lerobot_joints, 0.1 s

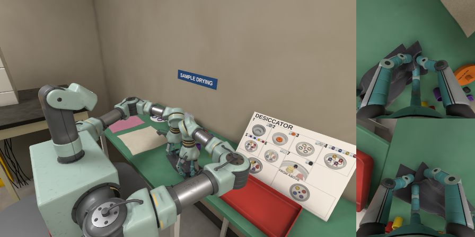R joints 95 18 -89 100 -129 124 131, 464 -59 17, -1 -14 -99, 2 99 -14, 26, tips 0 -13 147, 29 12 146, -17 9 146. L joints 96 25 -91 99 -130 119 101, 506 118 18, 6 13 -99, 36 92 14, 15, tips 0 11 147, 15 -8 147, -16 -8 147. Torso joints 246. Base. Camera -9 -499 616, 59 68 -44, 76 -65 3
{"right_j1.pos": 94.8, "right_j2.pos": 17.5, "right_j3.pos": -89.0, "right_j4.pos": 100.1, "right_j5.pos": -128.9, "right_j6.pos": 123.5, "right_j7.pos": 130.8, "right_grip.pos": 18, "right_thumb_x.pos": 0.0, "right_thumb_y.pos": -12.6, "right_thumb_z.pos": 146.8, "right_index_x.pos": 29.0, "right_index_y.pos": 11.6, "right_index_z.pos": 146.1, "right_middle_x.pos": -16.7, "right_middle_y.pos": 8.6, "right_middle_z.pos": 146.4, "left_j1.pos": 96.2, "left_j2.pos": 25.4, "left_j3.pos": -91.2, "left_j4.pos": 99.0, "left_j5.pos": -130.1, "left_j6.pos": 119.2, "left_j7.pos": 101.2, "left_grip.pos": 10, "left_thumb_x.pos": 0.0, "left_thumb_y.pos": 10.7, "left_thumb_z.pos": 147.1, "left_index_x.pos": 15.5, "left_index_y.pos": -8.2, "left_index_z.pos": 146.8, "left_middle_x.pos": -16.2, "left_middle_y.pos": -7.9, "left_middle_z.pos": 146.7, "t1.pos": 246.3, "forward.pos": 0.0, "left.pos": 0.0, "turn_left.pos": 0.0}

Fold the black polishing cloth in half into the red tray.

{"right_j1.pos": 94.6, "right_j2.pos": 17.1, "right_j3.pos": -89.1, "right_j4.pos": 99.8, "right_j5.pos": -129.2, "right_j6.pos": 123.4, "right_j7.pos": 131.2, "right_grip.pos": 15, "right_thumb_x.pos": 0.0, "right_thumb_y.pos": -7.6, "right_thumb_z.pos": 146.8, "right_index_x.pos": 26.9, "right_index_y.pos": 15.8, "right_index_z.pos": 146.9, "right_middle_x.pos": -12.7, "right_middle_y.pos": 7.0, "right_middle_z.pos": 146.4, "left_j1.pos": 95.9, "left_j2.pos": 25.1, "left_j3.pos": -91.4, "left_j4.pos": 98.9, "left_j5.pos": -130.2, "left_j6.pos": 119.1, "left_j7.pos": 101.4, "left_grip.pos": 4, "left_thumb_x.pos": 0.0, "left_thumb_y.pos": 4.7, "left_thumb_z.pos": 147.1, "left_index_x.pos": 10.4, "left_index_y.pos": -6.2, "left_index_z.pos": 146.8, "left_middle_x.pos": -11.2, "left_middle_y.pos": -5.8, "left_middle_z.pos": 146.7, "t1.pos": 246.1, "forward.pos": 0.0, "left.pos": 0.2, "turn_left.pos": 0.0}
